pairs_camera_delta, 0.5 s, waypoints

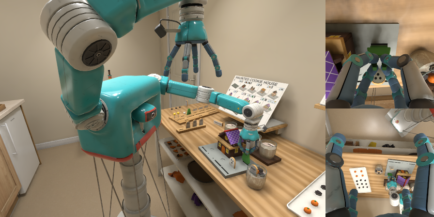R 78 -99 466, 5 94 33, 35 -33 88, 126, tips 0 -73 123, 72 0 123, 0 72 123, -72 0 123. L 425 214 849, 4 95 32, 88 12 -47, 10, tips 0 11 123, 11 0 123, 0 -13 123, -12 0 123. Base. Camera 598, -5 -94 -33

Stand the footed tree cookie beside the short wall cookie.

R: position x=+0 y=+0 z=+0 rotation rx=+0.1 ry=+0.0 rz=+0.1 | L: position x=+2 y=+8 z=+2 grip=-10 thumb thumb_x=+0 thumb_y=-5 thumb_z=-2 index index_x=-5 index_y=+1 index_z=-3 middle middle_x=-1 middle_y=+5 middle_z=-2 ring ring_x=+7 ring_y=+1 ring_z=-3 | base forward=+0 left=+0 turn_left=+0.0
